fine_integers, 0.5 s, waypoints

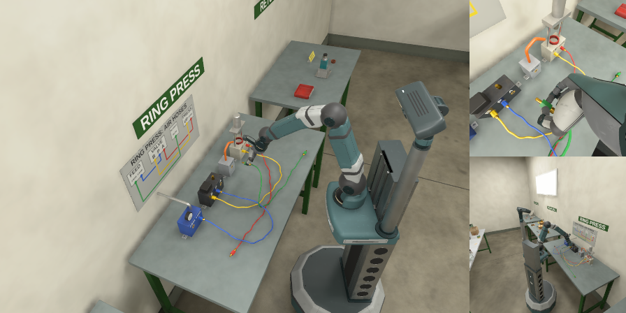R 523 -218 218, 48 41 -77, -9 -85 -51, 3, tips 18 34 107, 18 60 108, 7 46 62. Base. Camera 453 1008 1473, 7 -71 -70, -100 -4 -7
52274,-21756,21755,-25485,3020,-6178,322,1794,3444,10719,1813,5955,10786,651,4576,6200,0,0,0

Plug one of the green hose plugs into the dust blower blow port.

53639,-31166,9990,-24817,6231,-6514,0,2190,6125,8712,2413,3452,8887,654,4548,6164,0,0,-3
